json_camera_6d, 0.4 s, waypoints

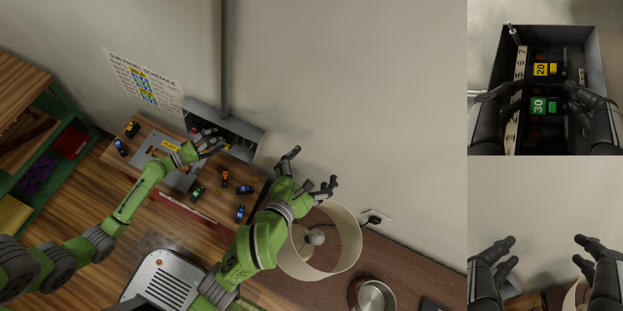R 187 31 636, 57 -54 61, 75 65 -13, 90, tips 18 -53 146, 18 53 147, -18 53 147, -18 -53 147. L -57 -60 980, 88 -45 18, 0 36 93, 55, tips 18 35 146, 18 -35 147, -18 -42 146, -18 43 146. Base. Camera 1972, 4 -39 -92
{"right": {"position": [0.187, 0.031, 0.636], "rotation": [0.326, -0.534, -0.780, 0.751, 0.647, -0.129], "gripper": 0.090, "thumb": [0.018, -0.053, 0.146], "index": [0.018, 0.053, 0.147], "middle": [-0.018, 0.053, 0.147], "ring": [-0.018, -0.053, 0.147]}, "left": {"position": [-0.057, -0.060, 0.980], "rotation": [0.482, 0.817, -0.317, -0.001, 0.362, 0.932], "gripper": 0.055, "thumb": [0.018, 0.035, 0.146], "index": [0.018, -0.035, 0.147], "middle": [-0.018, -0.042, 0.146], "ring": [-0.018, 0.043, 0.146]}, "base": [0.000, 0.000, 0.000]}

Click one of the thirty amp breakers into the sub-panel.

{"right": {"position": [0.190, 0.028, 0.640], "rotation": [0.329, -0.537, -0.777, 0.751, 0.647, -0.129], "gripper": 0.091, "thumb": [0.018, -0.053, 0.146], "index": [0.018, 0.054, 0.146], "middle": [-0.018, 0.054, 0.146], "ring": [-0.018, -0.054, 0.146]}, "left": {"position": [-0.055, -0.063, 0.980], "rotation": [0.477, 0.820, -0.316, -0.001, 0.360, 0.933], "gripper": 0.083, "thumb": [0.018, 0.051, 0.147], "index": [0.018, -0.051, 0.147], "middle": [-0.018, -0.012, 0.141], "ring": [-0.018, 0.012, 0.141]}, "base": [0.001, 0.000, 0.000]}
